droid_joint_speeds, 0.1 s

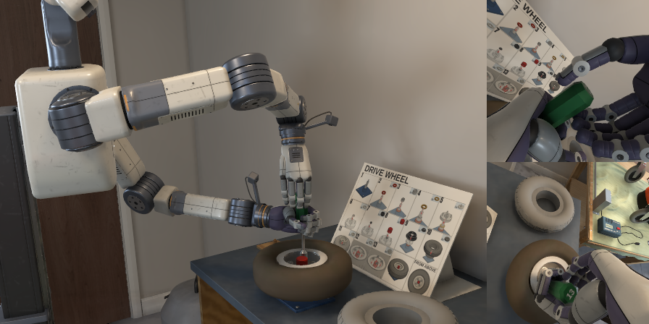R joints 100 9 -117 74 103 -85 163, 585 -47 1107, 8 33 -94, -22 -91 -34, 39, tips 15 20 124, 21 74 126, 4 74 126, -12 75 122, -27 76 110. L joints 24 12 -49 80 -43 -4 160, 599 -104 1053, 22 -97 -3, -97 -22 5, 11, tips 15 -7 124, 20 -31 83, 5 -33 82, -9 -30 79, -18 -33 71. Torso joints 880. Base. Camera 86 -1429 1562, 24 94 -24, 96 -26 -6

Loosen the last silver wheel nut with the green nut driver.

[0.00, 0.01, 0.00, 0.03, -0.04, 0.01, -0.10, 0.70, 0.001, 0.024, 0.000, 0.000, -0.030, 0.000, 0.000, -0.029, 0.000, 0.000, -0.030, 0.000, 0.000, -0.046, -0.005, 0.00, 0.00, 0.00, 0.00, 0.00, 0.00, 0.00, 0.89, 0.000, 0.000, 0.000, 0.000, 0.000, 0.000, 0.000, 0.000, 0.000, 0.000, 0.000, 0.000, 0.000, 0.000, 0.000, 0.000, 0.000, 0.000, 0.00]
